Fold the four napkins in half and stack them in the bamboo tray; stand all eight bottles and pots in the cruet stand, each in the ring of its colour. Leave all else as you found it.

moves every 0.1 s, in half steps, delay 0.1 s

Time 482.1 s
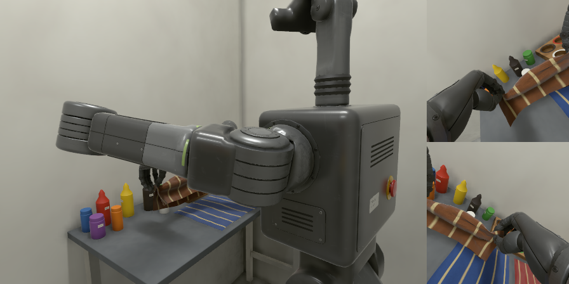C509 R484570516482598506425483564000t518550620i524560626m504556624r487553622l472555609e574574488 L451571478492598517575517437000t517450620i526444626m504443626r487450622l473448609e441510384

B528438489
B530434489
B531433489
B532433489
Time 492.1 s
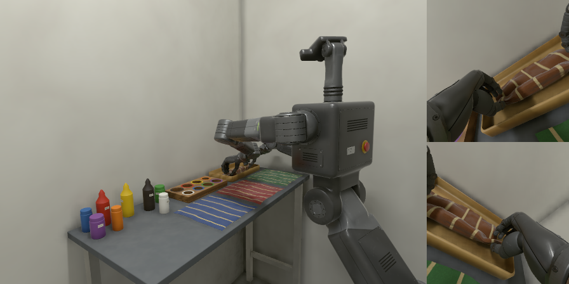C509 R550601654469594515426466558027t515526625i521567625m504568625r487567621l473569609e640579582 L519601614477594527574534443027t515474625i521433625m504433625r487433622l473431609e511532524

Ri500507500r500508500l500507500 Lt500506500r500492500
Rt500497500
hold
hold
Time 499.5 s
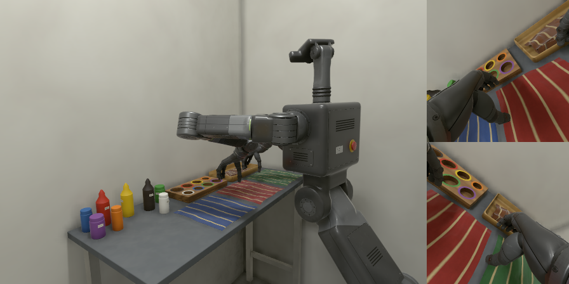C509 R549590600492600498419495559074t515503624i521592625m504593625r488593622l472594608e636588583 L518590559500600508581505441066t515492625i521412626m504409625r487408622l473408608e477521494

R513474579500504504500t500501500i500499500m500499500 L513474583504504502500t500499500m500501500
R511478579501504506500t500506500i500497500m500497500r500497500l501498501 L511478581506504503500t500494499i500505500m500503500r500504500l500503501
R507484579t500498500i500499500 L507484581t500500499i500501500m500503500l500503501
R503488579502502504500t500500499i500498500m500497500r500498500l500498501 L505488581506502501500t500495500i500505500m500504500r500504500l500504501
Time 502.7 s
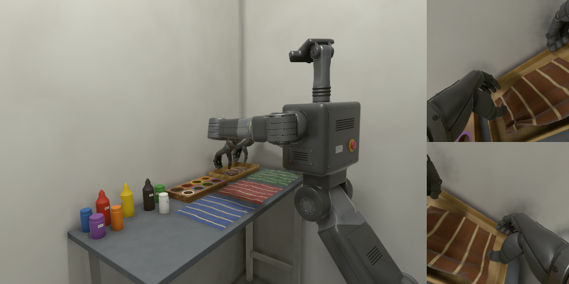C509 R539595660493599492421500561053t515513624i521581626m504581625r488582622l472584609e619566600 L513595621506599509579500439042t515481625i521424626m504424625r487424622l472422610e503529528

R500518496 L500518496
R498522496 L500520498498500500500
R498522498500500498500 L498522498
R498520498 L498524498
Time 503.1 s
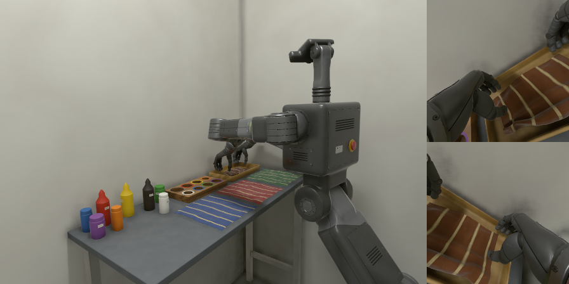C509 R539599660494599492421500561053t515513624i521581626m504581625r488582622l472584609e619567599 L512600621506600507579499439042t515481625i521424626m504424625r487424622l472422610e505531528

R500522498 L498524496500500498500
R500522496498500500500 L500520496
R500520498 L500518498
R500514498 L500516498
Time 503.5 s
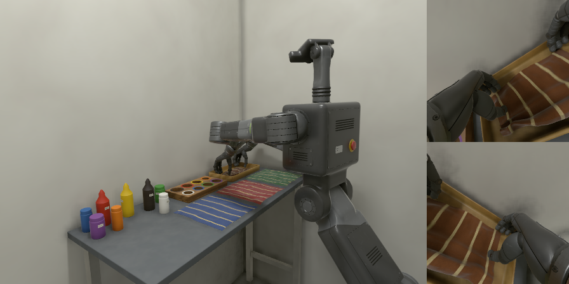C509 R539604660494599491421501561053t515513624i521581626m504581625r488582622l472584609e619568598 L512604621507599507579499439042t515481625i521424626m504424625r487424622l472422610e505534528

R500510498 L500512498
hold
R500502496
L498498496
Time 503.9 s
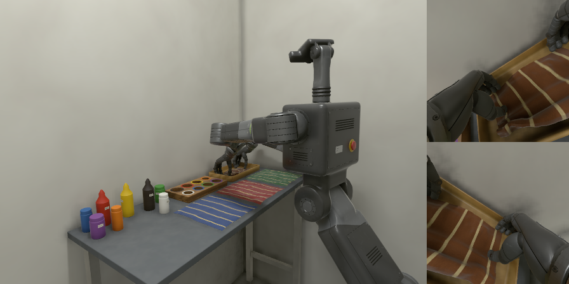C509 R539605660494599491421501561053t515513624i521581626m504581625r488582622l472584609e618568598 L512605621507599507579499439042t515481625i521424626m504424625r487424622l472422610e506535529

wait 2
L500498498
hold
R500500498502500500500 L502502498
R500504498502500502500 L500504496502500502500
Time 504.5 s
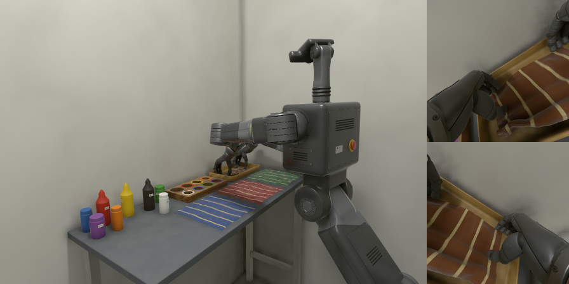C509 R539605660494599491421501561053t515513624i521581626m504581625r488582622l472584609e619568598 L512606621507599507579499439042t515481625i521424626m504424625r487424622l472422610e506535529

L500504496
hold
hold
R498502498502500500500t500502500i500498500m500498501r500498500l500498500 L498502498500500502500t500499500i500502500r500502500l500501500
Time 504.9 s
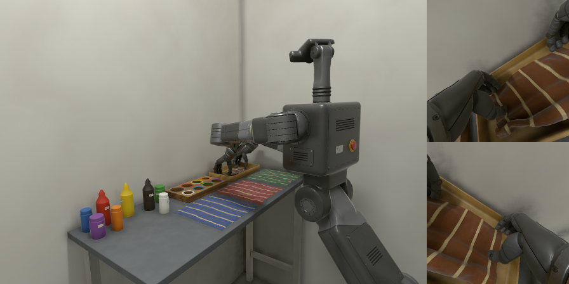C509 R539606660493599492421499561053t515513624i521581626m504581625r488582622l472584609e619569598 L512606621506599508579500439042t515481625i521425626m504425625r487424622l472422610e506535529

R496502500t500508499i500496499m500498500r500494500l500494500 L498502500t500497500i500503500m500503500r500503500
R496502500502500498500t501520497i500490499m500496500r500494500 L496502500500500502500t500494499i500504499m500501500r500507500l500507500
R496502500502500498500t502531493i500484498m500492499r500494500l500495500 L496502500500500502500t501485497i500507498m500503499
R496500500502500500500t503529491i500484497m500490498r500495500l500495500 L494502499t502477494i500512497m500505498r500505500l500506500
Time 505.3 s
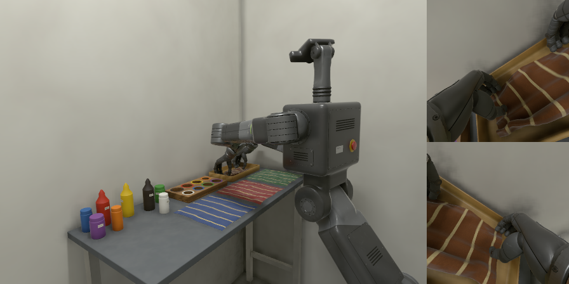C509 R538606660493600494421498561027t516531622i521571624m504576625r488576622l472578609e618569598 L512606622505600508579501438033t515476624i521430625m504427625r487430622l472427610e506536529

R496500500t502516495i500488498m500490499r500493500l500493500 L496502500502500502500t502474492i500514497m500507498
R496498500t500501501i500496500m500493500r500492500l500491500 L496500500t502481494i500511498m500507499r500503500l500503500
R496496500t499493504i500500501m500497501r500493500 L498498498502500502500t501491497m500506500r500504500l500504500
R496498500502500502500t498490505i500503501m500500501r500497500l500498500 L496498500t500499501r500505500l500505500
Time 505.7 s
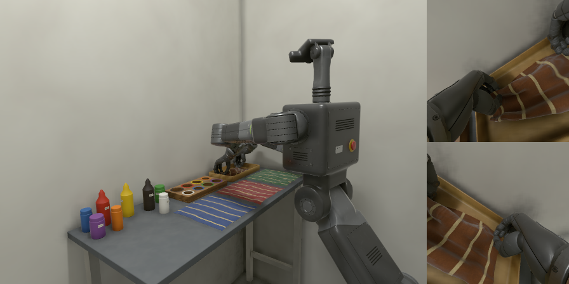C509 R538606661493600494421498561005t517544619i521561623m504566624r488567622l472568610e618569598 L511607622504600509579502438001t517454618i521440623m504435623r487434622l472431610e507536529

R496498500t498486504i500506501m500502501r500501500l500502500 L496498500502500502500t500502502i499503500r500505500l500506500
R496498502t499485504i500507502m500503502r500503500l500503500 Lt499505503i500501501m500501501r500504500
R496498502t499490503i500503502m500501502r500501500l500501500 L498498500t499506503r500504500l500503500
R496498500502500502500t499493502l500499500 L496498500502500502500t499506502l500503500
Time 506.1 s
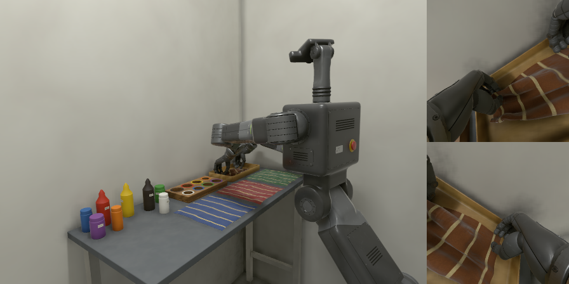C509 R537606662491599495421496561023t515529624i521567626m504567625r488568622l472570610e617568598 L511606623503600509579504438005t516459621i521441624m504437624r487440622l472438610e507536529

R496500500t499498501m500498500r500497500l500497500 L496498500m500501501r500503500
R496502500502500502500t500504499i500497499r500494500l500493500 L498498500502500502500
R496502500t501511497i500494498m500497499r500494500 L498498500502500502500t500500501i500501500
R496502500502500502500t500502500i500497500m500498500r500498500l500498500 L496500500504500502500t501494498i499504499m500502499l500501500
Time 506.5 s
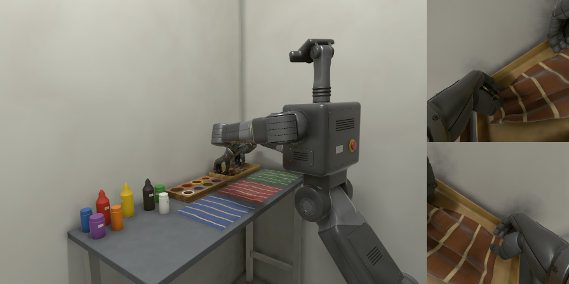C509 R536606662490599496421495561017t515532623i521564625m504564625r488563622l472564610e617568598 L510606623501599510579506439006t516461622i521442624m504438625r487442622l472440610e507536529

R496500502504500502500t500503500i500498500m500499500r500498500l500498500 L496500500t501488496i499507498m500503499
R496500502504500502500t501514496i500492498m500496499r500498500l500498500 L496500500502500502500t502485494i499508497m500505498r500501500l500502500
R496500502502500502500t503527488i499485494m500493497r500496500l501497500 L496498500t502483493i500510497m500505499
R494500501502500502500t503526488i499485495m500493498l501497500 L496498502502500502500t502480490i500512495m500506498r500502500
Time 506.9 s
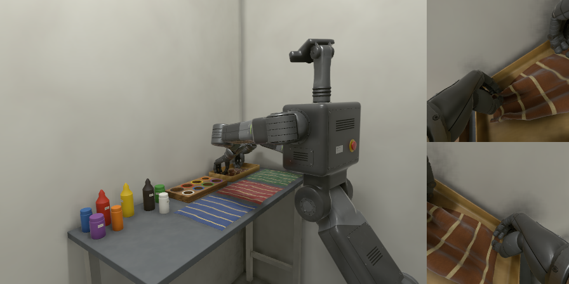C509 R535606663489599497421493561000t516548619i520556623m504557622r488559622l472561610e617569597 L509606623500599512579507439000t516457621i521443624m504441624r487443622l472442610e507536529

R494498499502500502500t502514494i500491497r500497500l500497500 Lt503479490i500514495m500506498
R496496500t502511495i500490497m500498500r500497500l500497500 L496498500t503478489i499515494m501507497r500502500l501502500
R496496500i500489496m500498500r500497500l500497500 Lt502478489
R494496501t502513494i499487496m500497500r500497500l500497500 L496498500t502477488i498517493m500505498r500502500
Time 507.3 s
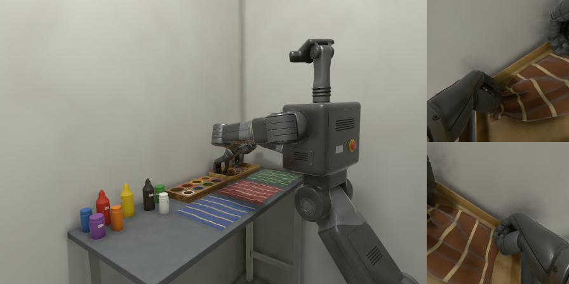C509 R535606663488599498421491561000t516549619i521556624m504554622r488556622l472558610e616569597 L509606624499599512578508439000t517455621i521442625m505444623r487445622l473443610e507536529

Rt503516492i499486495m500497499r500497500 L496500500l500501500
R496498500t503514493l500498500 Li499518493
Rt502507498i499490497m500498500r500498500l500498500 Lm501505499r500501500l500501500
Rt503515492i498485494m500496499r500498500 L500498498t503477488
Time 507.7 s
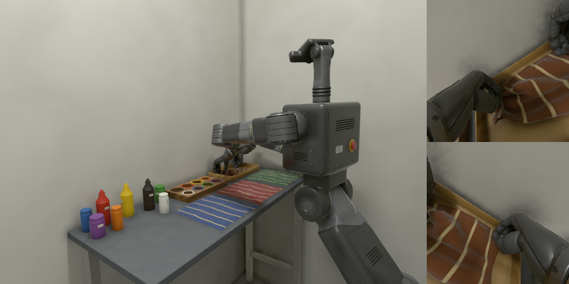C509 R534606664488599498421491561000t516549620i522555625m504553623r488553622l472555610e615568597 L508606624499599512579508439000t516455621i521442625m504445623r487447622l473444610e507537529

Rt503519490i498484493m501495498l500498500 Li499519493l500501500
Ri498484493m501495498r500498500 Lt503476488m500505498r500501500
Ll500501500
Rm500495498l500499500 Li497519492m500506497r500501500l500501500
Ri498483493 Lt502476487i497520492r500501500l500502500
Rt504518490
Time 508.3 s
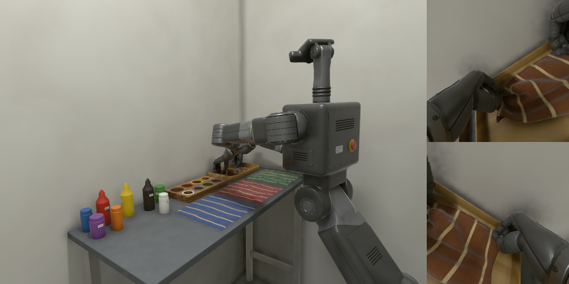C509 R534606664488599498421492561000t515550619i522555625m504552623r488551622l472553610e615568597 L508606624499599512579508439000t516454621i519441626m504446623r487448622l472446610e507536530

hold
Rt500489505i499500500m500502502r500498500l501498500 Lr500501500
Rt500493505i499496500m500498502r500496500l501496500 Li499521491
R500500496 L500496496
R500502496t500499502i499494500m500497501 L500494496
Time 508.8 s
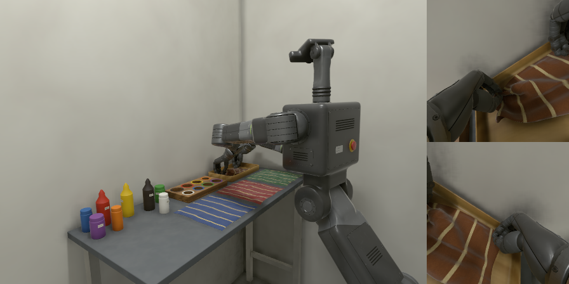C509 R534606664488599498421491561000t515545623i522555626m504551625r488548622l473550610e615568597 L508606624499599512578508439000t515454621i517441626m504446623r487449622l472447610e507536530

R500506496500500500500t500502501i499493499m500496500 L500492496
R503506494t500503500m500499500
R505506492t501515494i499488495m500495497 L502494496t503476487
R507508491t503529486i498480491m501490495 L505496494
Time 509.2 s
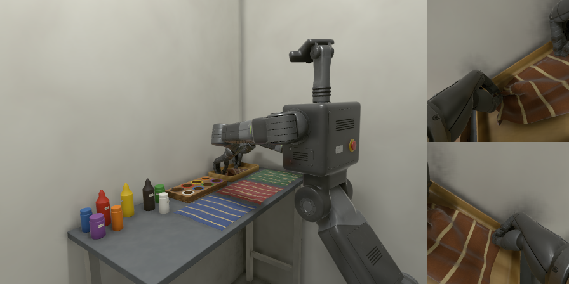C509 R534606664487599499421491561000t515545625i521553626m504549626r488547622l473549610e616568597 L509605624499599512578508439000t516454621i516441626m504446623r487449622l472447610e507536529

R507506491t505535482i497477489m501488494 L506496495
R509506491 L507496493
R509506489 L507496493
R509506487i496477489 L507496493
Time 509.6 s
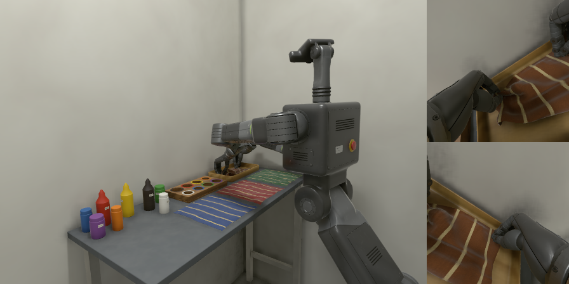C509 R535606663487599499421490561000t516549624i523553627m507548625r488547622l473549610e617569597 L510605623499599512578508439000t516454621i516441626m504446623r487449622l472447610e506536529

R511506485 L509498491
R513506485 L509498491
R515506485 L511498489
R517506485 L511496491
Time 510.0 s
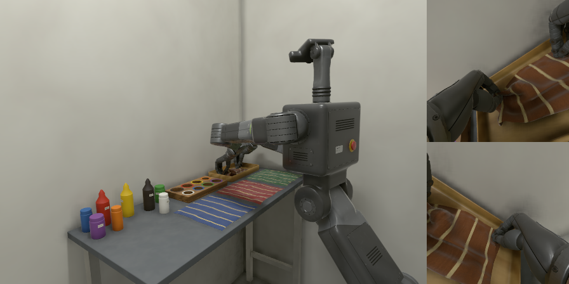C509 R536606661487599499421490561000t516548624i522554627m507548625r488547622l473549610e620571596 L511605622499599512579508439000t516454621i516441626m504446623r487449622l472447610e506535529

R517506485 L513498491
R515506485 L509498491
R513506487 L509498491
hold
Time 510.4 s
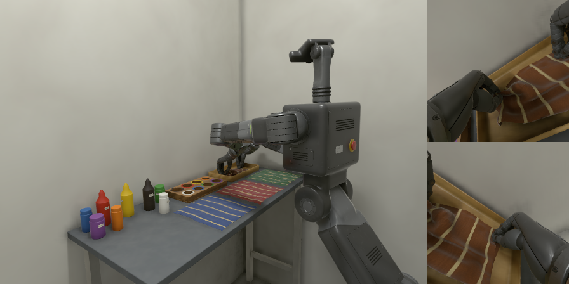C509 R539606659487599499421490561000t516548624i522554627m507548625r488547622l473549610e623573596 L514605621499599512578508439000t516454621i516441626m504446623r487449622l472447610e505535528

hold
R505506494 L500498498
hold
hold
R501492494496500496500 L500488496506500497500
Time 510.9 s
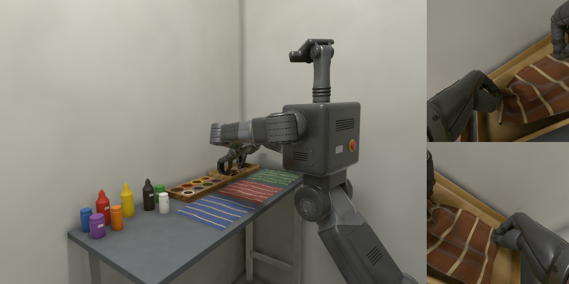C509 R540606659487599499421490561000t516548624i522554627m507548625r488547622l473549610e624574595 L514605620499599512579508439000t516454621i516441626m504446623r487449622l472447610e505535528

R499478492495500494500t502527486i497480491m498491495r500501500l500501500 L498480496511500493500
R493472489495502490500t500509495i498490496m497499498r500506500l498507501 L496476496515500491500
R489474487495502490500t499498499i499495498m497501499r500504500l499505500 L496480496513502489500
R491484489497500492500t498489501i499502499m497508501r500507499l500506500 L498486496509502493500
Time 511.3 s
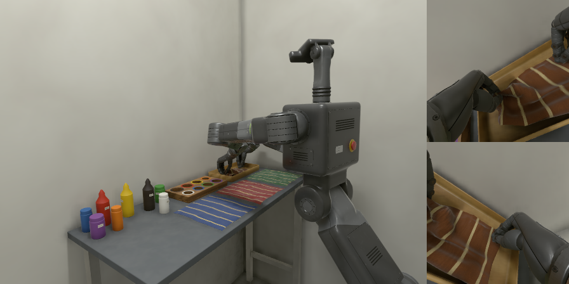C509 R539603658492600496421496561000t516548624i522555627m506548625r488550622l472552610e621571597 L514602621503598519579509439000t516454621i516441626m504446623r487449622l472447610e501535525

Rt499484501i499508500m499512501r500513501l501510499
Rt500482501i500512500m499516501r500517500l501512500
Rt500481500i500516499m500517500r500518500l500514500
Rt500485500i500514499l500514500
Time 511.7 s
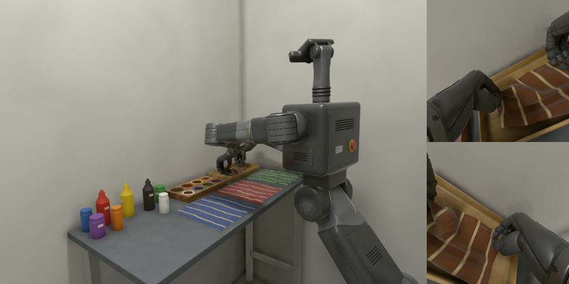C509 R539602657495600495421499561017t515531625i522564626m504562625r488565622l473564610e620570597 L514601621506597521579509439000t516454621i516441626m504446623r487449622l472447610e500535524

Rm500510500r500508500l500512499 L500498496
hold
Rl500503500
hold
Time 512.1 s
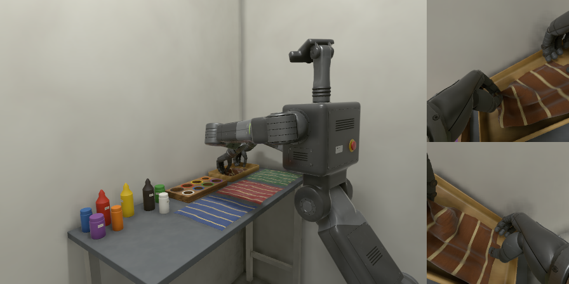C509 R539602657495600495421499561041t515519625i521575625m504574625r488575622l473578609e620570597 L514601620506598521578509439000t516454621i516441626m504446623r487449622l472447610e500535524

Rt500499500i500501500m500502500r500501500l500501500
Rt500493500i500506500m500507500r500507500l500506500
Rt500488500i500512500m500512500r500512500l500512500
Rt500488500i500512500m500512500r500512500l501508500
hold
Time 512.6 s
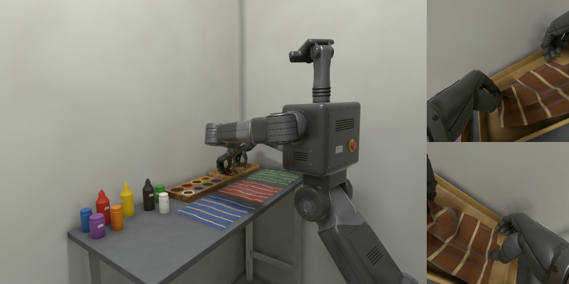C509 R539602657495600495421499561058t515510625i521584626m504584626r488584622l472588609e620570597 L514601620506598521579509439000t516454621i516441626m504446623r487449622l472447610e500535524

Rl500502499
hold
hold
R500498496
R500506496
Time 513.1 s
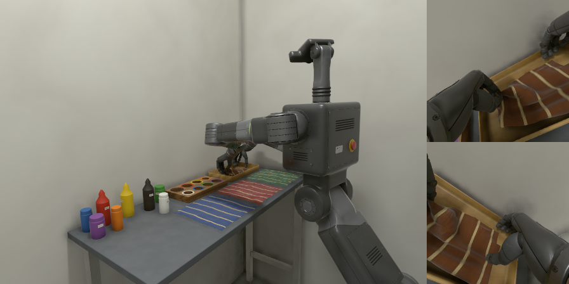C509 R539602657494600495421499561069t515505625i522589625m504589625r488589622l473587610e620570597 L514601620506598521579509439000t516454621i516441626m504446623r487449622l472447610e500535524

R500516496
R500520498
R498516498
R498510498
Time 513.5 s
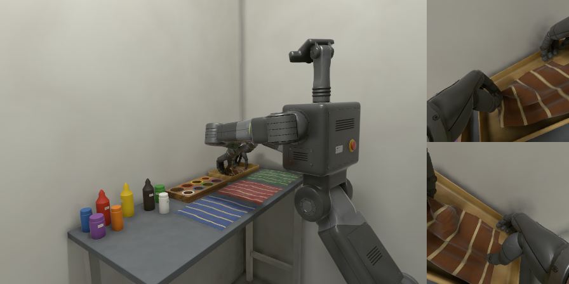C509 R539605657495600495421499561069t515505625i522589625m504589625r488589622l473587610e620571597 L514601620506598521579509439000t516454621i516441626m504446623r487449622l472447610e500535524

R500506496
hold
hold
R500502498
